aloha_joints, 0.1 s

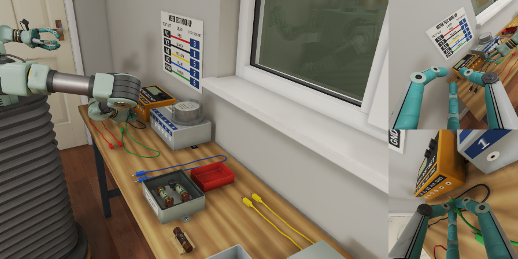R joints 82 49 -123 126 6 -68 -55, 537 -166 815, 83 30 -47, -45 -15 -88, 4, tips 0 -5 143, 12 4 145, -11 4 145. L joints 12 66 11 136 -101 48 -104, 441 233 1106, 67 -73 -15, -74 -67 0, 28, tips 0 22 147, 19 -11 146, -19 -11 146. Torso joints 298. Base. Camera -245 -1243 1397, 67 59 -45, 66 -75 0
[0.212, 1.155, 0.197, 2.378, -1.759, 0.844, -1.819, 0.20, 0.000, 0.022, 0.147, 0.019, -0.011, 0.146, -0.019, -0.011, 0.146, 1.430, 0.849, -2.150, 2.191, 0.111, -1.185, -0.957, 0.03, 0.000, -0.005, 0.143, 0.012, 0.004, 0.145, -0.011, 0.004, 0.145, 0.298, 0.000, 0.000, 0.000]

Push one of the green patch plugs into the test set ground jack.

[0.212, 1.155, 0.198, 2.378, -1.759, 0.844, -1.820, 0.20, 0.000, 0.022, 0.147, 0.020, -0.011, 0.147, -0.019, -0.011, 0.147, 1.348, 0.709, -2.004, 2.205, 0.462, -1.624, -0.807, 0.00, 0.000, 0.002, 0.138, -0.012, -0.002, 0.131, 0.011, -0.003, 0.132, 0.298, 0.000, 0.000, 0.000]
